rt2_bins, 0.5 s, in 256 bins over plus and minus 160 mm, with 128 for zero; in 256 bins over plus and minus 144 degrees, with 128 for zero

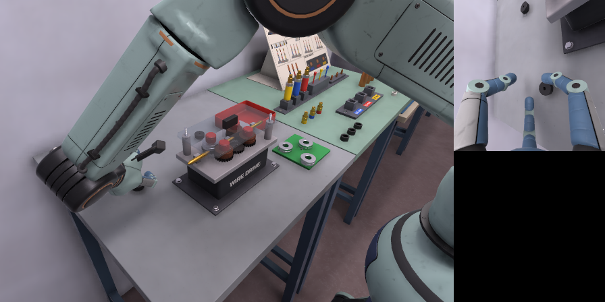R 542 265 62, 56 -57 -60, -42 43 -80, 50, tips 0 -33 147, 28 16 147, -29 17 147. Base. Camera 68 484 467, 54 -60 -59, -73 -68 3

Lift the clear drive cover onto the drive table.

0 133 123 132 152 150 133 165 128 128 128 128 128 128 128 128 128 128 128 128
